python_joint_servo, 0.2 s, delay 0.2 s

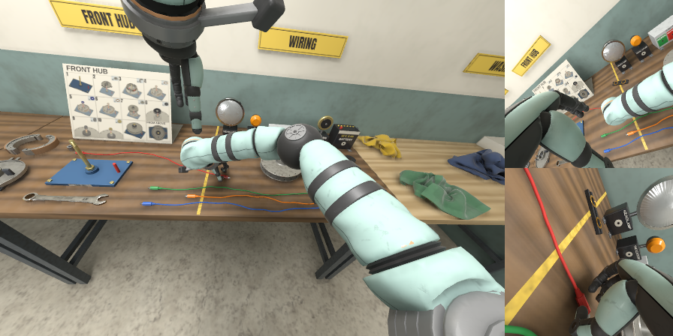R joints 106 32 -106 65 101 -100 118, 650 -179 8, -21 -31 -93, 83 -55 0, 14, tips 14 21 91, 14 58 91, 6 37 62. L joints 149 37 -87 88 -112 104 -130, 463 -68 354, 0 0 -100, -100 0 0, 81, tips 13 10 103, 18 -89 104, 3 -90 105. Torso joints 167. Base. Head -25 29. Camera 196 -39 469, 66 -37 -66, -42 -90 10
right.servo_j([1.845, 0.564, -1.842, 1.140, 1.769, -1.752, 2.052])
right.gripper.move(0.014)
right.move_thumb(0.014, 0.021, 0.091)
right.move_index(0.014, 0.058, 0.091)
right.move_middle(0.006, 0.037, 0.062)
left.servo_j([2.595, 0.640, -1.511, 1.543, -1.952, 1.809, -2.261])
left.gripper.move(0.081)
left.move_thumb(0.013, 0.010, 0.103)
left.move_index(0.018, -0.089, 0.104)
left.move_middle(0.003, -0.090, 0.105)
torso.move(0.167)
base.move(0.000, 0.000, 0.000)
head.move(-0.442, 0.510)

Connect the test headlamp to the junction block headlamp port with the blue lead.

right.servo_j([1.967, 0.686, -1.850, 1.306, 1.839, -1.798, 2.042])
left.servo_j([2.596, 0.639, -1.511, 1.543, -1.952, 1.810, -2.261])
